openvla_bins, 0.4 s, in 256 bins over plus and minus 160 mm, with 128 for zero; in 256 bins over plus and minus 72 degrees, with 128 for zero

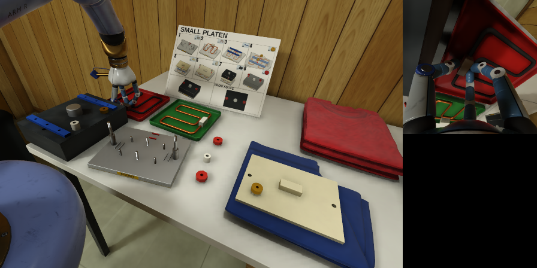R -281 -119 779, -4 76 65, 43 -57 70, 17, tips 0 -29 145, 8 5 146, -8 5 146. Camera 416, 7 -80 -60

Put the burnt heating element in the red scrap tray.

128 128 128 128 128 128 49 128 130 127 128 128 128 126 129 128
